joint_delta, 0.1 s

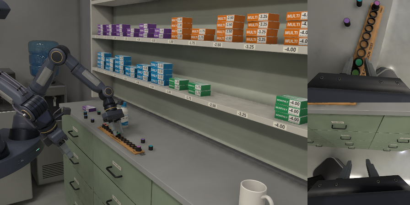R joints 13 16 -4 102 13 46 103, 488 -276 95, 32 38 -87, 76 -65 0, 42. L joints -29 41 -44 95 48 36 102, 578 177 31, 39 -28 -88, -59 -80 0, 33. Torso joints 522. Camera 941 -1275 548, -12 97 -23, 99 13 4

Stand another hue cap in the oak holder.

L501499501501500500499509
